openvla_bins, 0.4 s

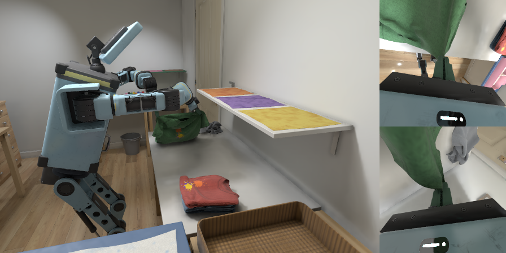R 64 -94 1407, 53 52 67, -23 -67 71, 2. L -203 -70 1355, 24 97 3, 22 -3 -97, 2. Base. Camera 598, -1 -95 -33

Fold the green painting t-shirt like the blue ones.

121 122 145 128 126 127 0 122 123 144 128 126 127 9 127 113 126
